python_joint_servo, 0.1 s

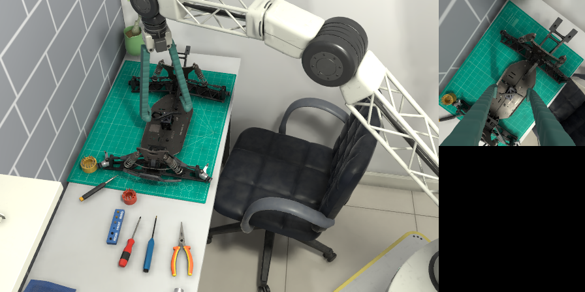R joints -26 47 49 2 87 -138, 999 467 840, -6 1 -100, -28 -96 0, 112. Torso joints 191. Camera 10 990 1958, 52 -39 -76, -59 -80 1
arm.servo_j([-0.447, 0.825, 0.851, 0.036, 1.511, -2.413])
arm.gripper.move(0.112)
torso.move(0.191)

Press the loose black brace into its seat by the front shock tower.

arm.servo_j([-0.448, 0.824, 0.880, 0.036, 1.481, -2.414])
